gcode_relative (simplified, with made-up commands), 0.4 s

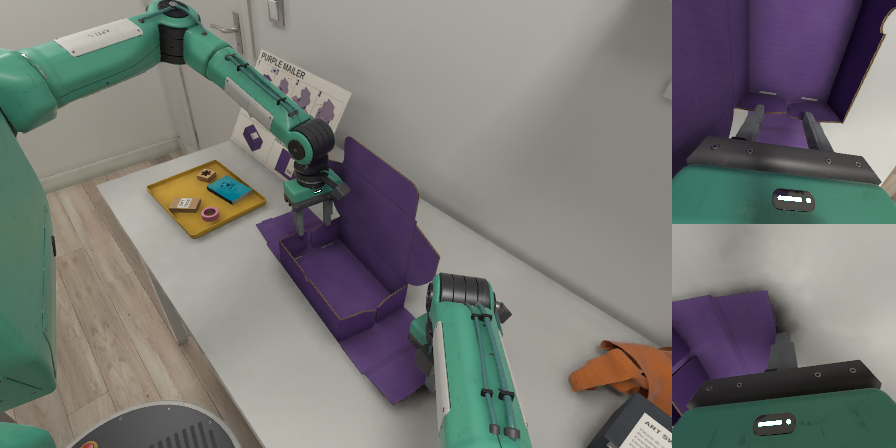R 606 -255 30, 0 -3 -100, 8 -100 3, 0. L 577 146 81, 1 0 -100, -100 -5 -1, 58. Base. Camera 294 -460 660, 37 66 -65, 88 -47 2

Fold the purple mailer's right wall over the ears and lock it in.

T1 G91 G1 X-1.7 Y25.6 Z43.1 A3.9 B0.4 C-0.2 S0.0
T2 G91 G1 X0.0 Y0.0 Z0.0 A0.0 B0.0 C0.0 S59.0
